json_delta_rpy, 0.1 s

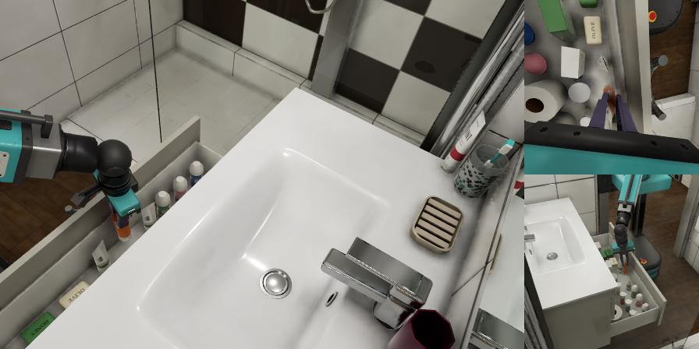R 464 -255 152, 5 15 -99, 30 94 16, 18. Camera 98 -784 1059, 59 27 -76, 54 -83 12

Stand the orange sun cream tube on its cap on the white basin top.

{"arm": {"position": {"x": -0.1, "y": 0.0, "z": 10.2}, "grip": 0.13}}
